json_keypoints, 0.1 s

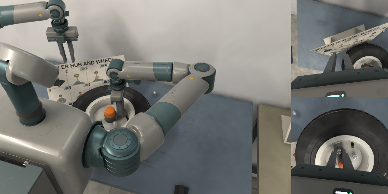R 454 -75 156, 0 -1 -100, -98 -18 0, 20. L 560 220 323, 0 0 -100, 34 -94 0, 27. Base. Camera -279 -412 1086, 67 20 -72, 29 -96 1
{"right": {"points": [454.6, -74.2, 276.1, 474.2, -71.8, 156.1, 434.3, -78.9, 156.2]}, "left": {"points": [559.9, 219.3, 442.7, 568.1, 197.9, 322.6, 552.1, 241.6, 322.8]}, "base": [0.0, 0.0, 0.000]}

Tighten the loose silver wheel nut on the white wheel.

{"right": {"points": [454.5, -74.6, 276.4, 464.3, -73.1, 156.3, 444.5, -76.5, 156.4]}, "left": {"points": [560.0, 219.6, 442.6, 568.1, 198.2, 322.6, 552.1, 241.9, 322.7]}, "base": [-0.2, 0.0, 0.000]}
